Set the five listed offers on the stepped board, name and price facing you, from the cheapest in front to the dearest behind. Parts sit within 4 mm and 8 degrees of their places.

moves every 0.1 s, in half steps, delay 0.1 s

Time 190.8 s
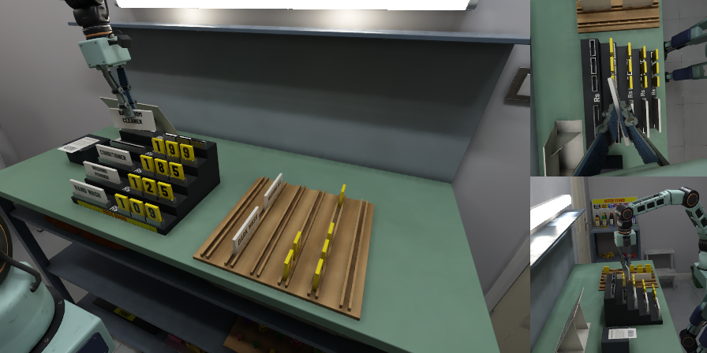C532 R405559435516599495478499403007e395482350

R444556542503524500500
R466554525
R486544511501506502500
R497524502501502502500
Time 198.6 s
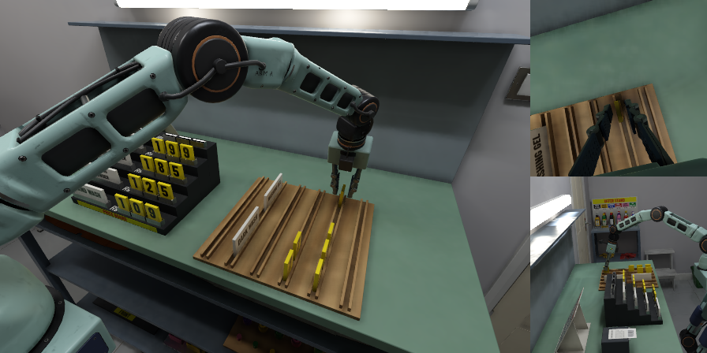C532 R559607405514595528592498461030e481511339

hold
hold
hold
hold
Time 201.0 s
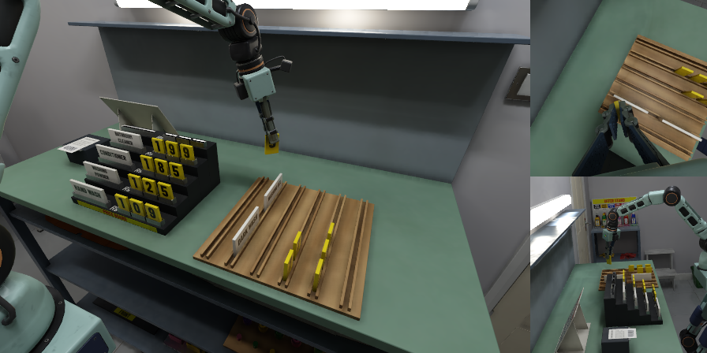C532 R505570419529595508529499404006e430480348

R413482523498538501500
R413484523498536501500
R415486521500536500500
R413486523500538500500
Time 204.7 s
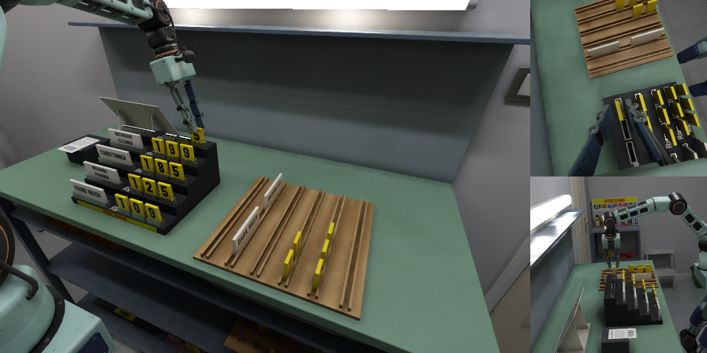C532 R453566432529595488461500408030e405488358

R537434463500476503500
R553452448500468503500
R566472435500464503500
R571486428500464503500
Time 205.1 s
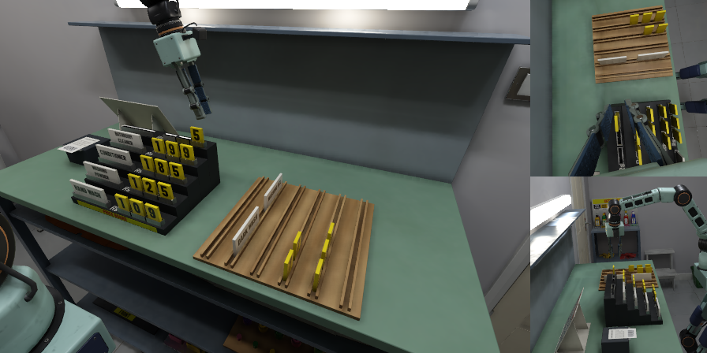C532 R462554423528596494480500402030e409479348

R571500428500464503500
R572508430500464503500
R571514428498464504500
R571518428498464504500
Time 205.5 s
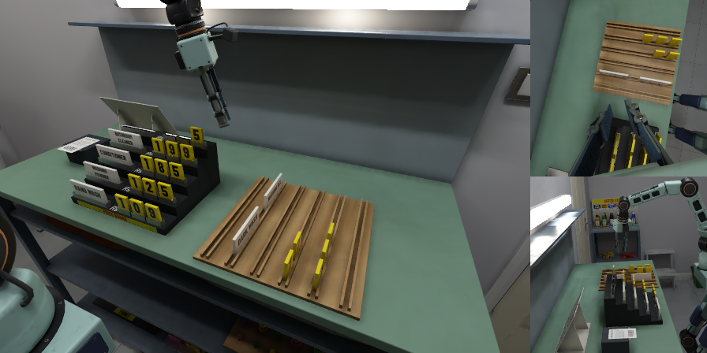C532 R478554407527596502508500400030e415470333

R571522431500464503500
R571526431500464503500
R569528430497464502500
R568530431497464502500
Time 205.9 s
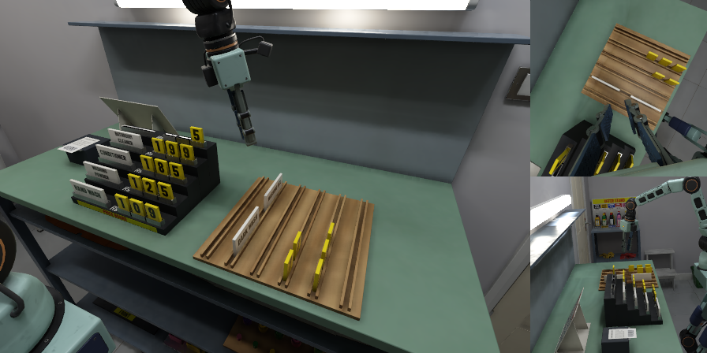C532 R494559391522597508535500406030e421466323

R567532434498462504500
R569536433498462501500
R569540433498464501500
R565540433497464502500
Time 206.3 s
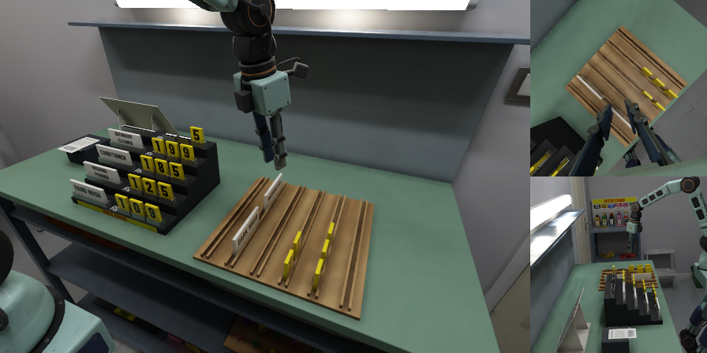C532 R509567376518598512560499420030e428466321

R564542436497462502500
R564546436498462501500
R564552436497462500500
R560556440497464500500
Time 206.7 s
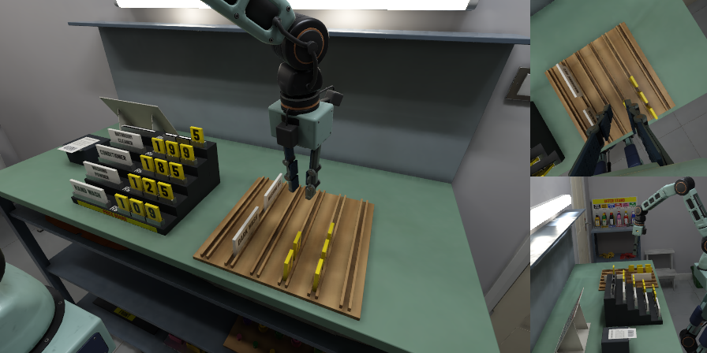C532 R523577362512598515580499440030e440469322

R551562449497468500500
R545568457497472500500
R529560472499482498500
R514544486
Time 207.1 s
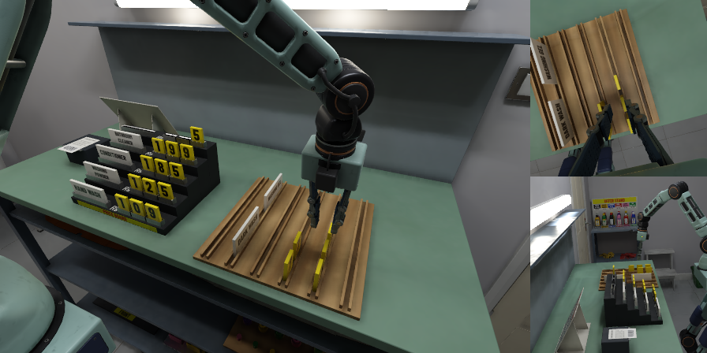C532 R534591351508599515591499459030e454476323

R503522495
R500508500500500500500
hold
hold
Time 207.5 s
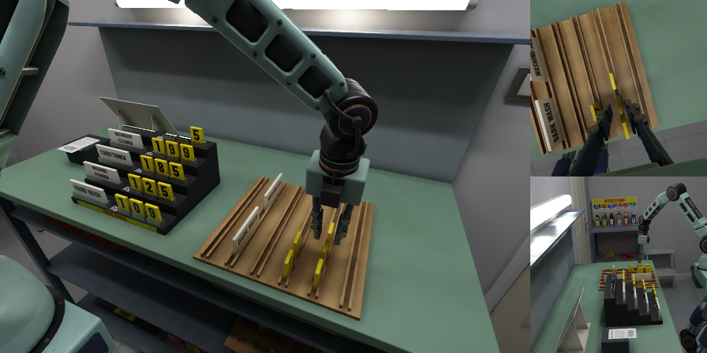C532 R535596350508599515592499461030e458478324

R500514500
R501530502
R501542502
R500544500
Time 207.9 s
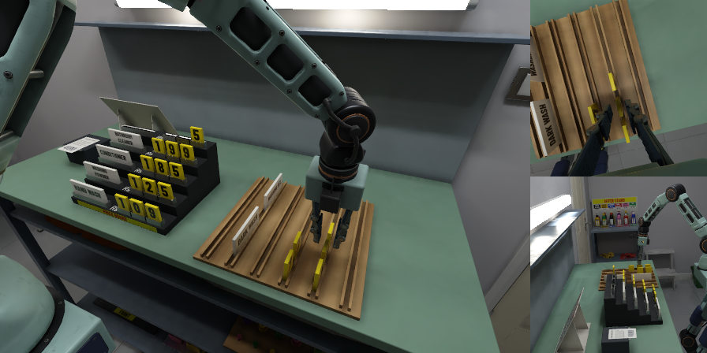C532 R535600350508599515592499461030e459479324

R499534498
R500522500
R500510500
hold
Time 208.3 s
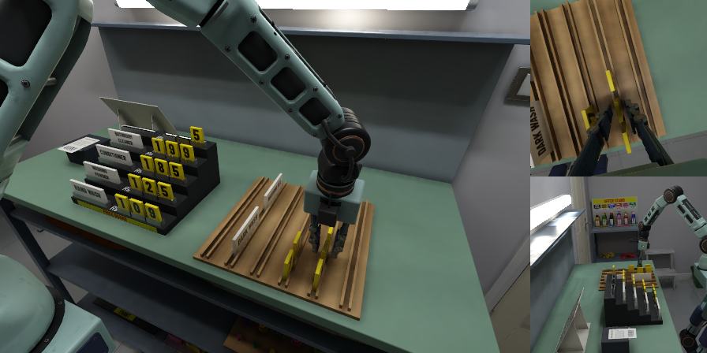C532 R535607350508599515592499461030e463482325

hold
R500500500500500500470
hold
hold
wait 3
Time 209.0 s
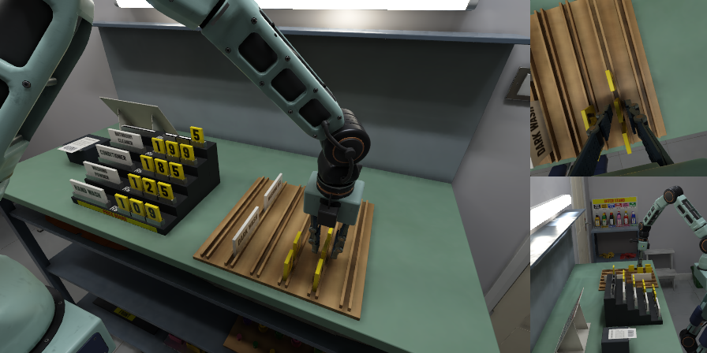C532 R535607350508599515592499461028e463482325

hold
hold
hold
hold
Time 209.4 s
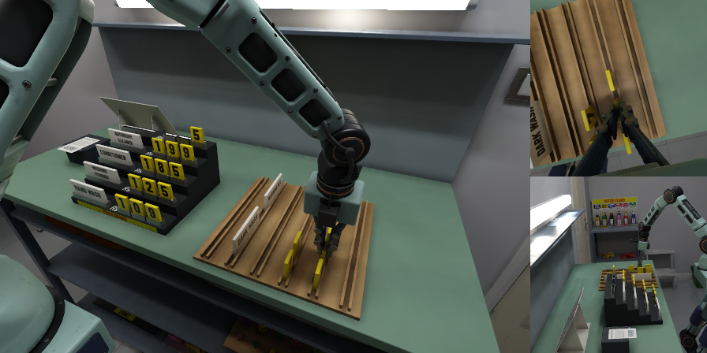C532 R535607350508599515592498461007e463482325

R500496500
R500480500
R497460500
R480440503500506500500e458470498
